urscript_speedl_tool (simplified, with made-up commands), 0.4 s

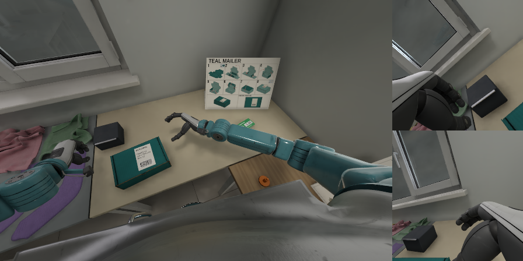R -112 477 334, -85 48 -22, -33 -17 93, 84, tips 15 -3 124, 22 97 125, 4 96 125. L -418 458 204, -14 95 27, 45 31 -84, 18, tips 16 -31 124, 21 -64 125, 4 -63 125. Base. Head -13 56. Camera 643, 0 83 56, 100 0 0

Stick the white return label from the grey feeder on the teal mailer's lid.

right: speedl(in_tool([-0.002, 0.004, -0.014, 0.00, 0.00, 0.00]), a=5)
right: rq_move(30)
right: set_thumb([0.000, 0.000, 0.000])
right: set_index([0.000, 0.000, 0.000])
right: set_middle([0.000, 0.000, 0.000])
left: speedl(in_tool([0.000, -0.001, -0.001, 0.00, 0.00, 0.00]), a=5)
left: rq_move(209)
left: set_thumb([0.000, 0.000, 0.000])
left: set_index([0.000, 0.000, 0.000])
left: set_middle([0.000, 0.000, 0.000])
set_base([0.000, 0.000, 0.000])
set_head([0.00, 0.00])
